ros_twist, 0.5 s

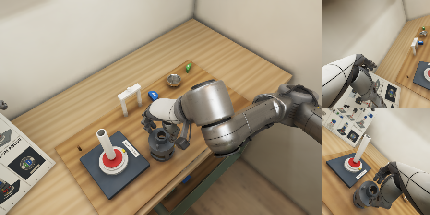R 536 -29 939, 0 0 -100, 92 39 0, 49, tips 13 19 134, 26 83 135, 7 83 135, -11 43 71. L 655 309 1091, 0 0 -100, -94 34 0, 104, tips 9 10 133, 25 -112 135, 6 -113 135, -11 -113 131. Base. Camera 257 125 1491, 52 -29 -80, -52 -86 -2

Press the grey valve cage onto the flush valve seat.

right_twist: {linear: {x: -0.001, y: -0.001, z: -0.029}, angular: {x: 0.00, y: 0.00, z: 0.00}}
right_gripper: {position: 0.016}
right_thumb: {thumb_x: 0.001, thumb_y: 0.004, thumb_z: 0.000}
right_index: {index_x: 0.000, index_y: -0.017, index_z: 0.000}
right_middle: {middle_x: 0.000, middle_y: -0.022, middle_z: 0.000}
right_ring: {ring_x: 0.000, ring_y: 0.000, ring_z: 0.000}
left_twist: {linear: {x: 0.000, y: 0.000, z: 0.000}, angular: {x: 0.00, y: 0.00, z: 0.00}}
left_gripper: {position: 0.104}
left_thumb: {thumb_x: 0.000, thumb_y: 0.000, thumb_z: 0.000}
left_index: {index_x: 0.000, index_y: 0.000, index_z: 0.000}
left_middle: {middle_x: 0.000, middle_y: 0.000, middle_z: 0.000}
left_ring: {ring_x: 0.000, ring_y: 0.000, ring_z: 0.000}
cmd_vel: {linear: {x: 0.000, y: 0.000}, angular: {z: 0.000}}
